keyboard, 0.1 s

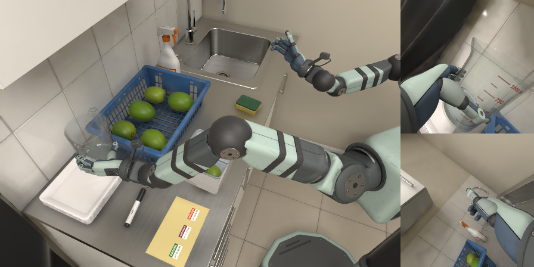R 246 519 860, -95 -31 3, 3 -1 100, 0, tips 54 80 67, 19 67 88, 4 70 93, -11 65 89. L -316 654 525, -55 10 83, 84 0 55, 81, tips 13 19 98, 17 -93 102, 3 -92 104, -11 -90 102. Camera 842, -1 74 67, 100 1 0

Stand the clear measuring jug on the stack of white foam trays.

L> a16 f12 s8 q2
